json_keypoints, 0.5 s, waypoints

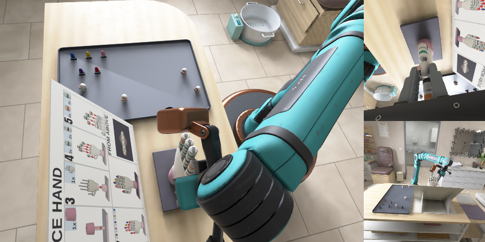R 605 289 204, -1 -31 -95, 100 -3 0, 19. Camera 723 382 692, -23 -42 -88, -96 26 12
{"arm": {"points": [606.5, 326.0, 318.4, 585.9, 289.6, 204.2, 624.6, 288.3, 204.2]}}

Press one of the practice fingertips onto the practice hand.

{"arm": {"points": [605.8, 323.8, 318.3, 590.0, 287.3, 204.1, 619.2, 286.3, 204.2]}}
